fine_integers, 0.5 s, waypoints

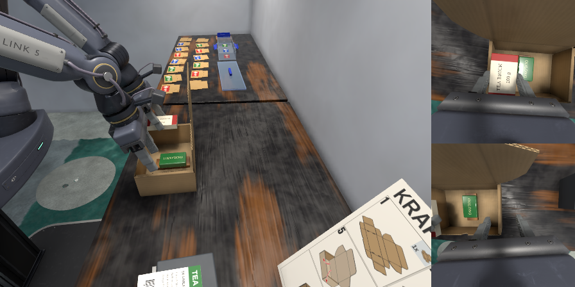R 546 -110 933, 27 3 -96, 7 -100 -1, 56. L 546 102 906, 42 0 -91, -1 -100 -1, 58. Base. Camera 664 -554 1307, 7 79 -61, 99 -11 -2
54648,-10975,93345,-30877,-1056,-4274,5647,54567,10168,90628,-30660,243,-6748,5776,0,0,0

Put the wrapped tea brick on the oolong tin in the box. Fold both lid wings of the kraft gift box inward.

53312,-21694,95745,-30042,-1899,-7641,5647,55315,2044,90228,-30675,181,-6810,5562,-13,2,-2
